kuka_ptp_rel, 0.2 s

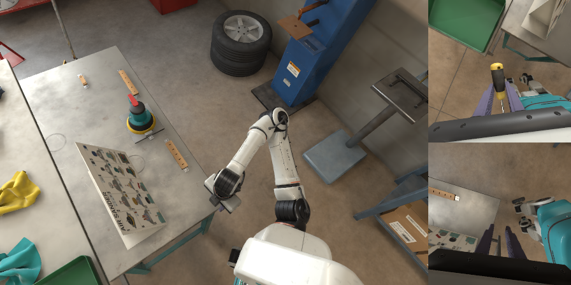R joints 123 57 -93 133 -60 96 14, 291 -205 241, 0 0 -100, -89 46 0, 32. L joints 146 53 -109 117 -49 100 62, 318 227 328, 0 0 -100, 0 -100 0, 32. Torso joints 393. Base. Camera 299 57 1203, 8 -46 -88, -94 -33 8

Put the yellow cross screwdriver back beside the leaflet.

R: PTP_REL {A1 -0.05, A2 -0.30, A3 -0.04, A4 -0.18, A5 -0.03, A6 -0.04, A7 0.08}
L: PTP_REL {A1 -0.10, A2 0.17, A3 -0.08, A4 -0.07, A5 -0.14, A6 0.03, A7 -0.21}
L: GRIP(0.0)
SET_base({forward 17.8, left -1.1, turn_left -6.31})
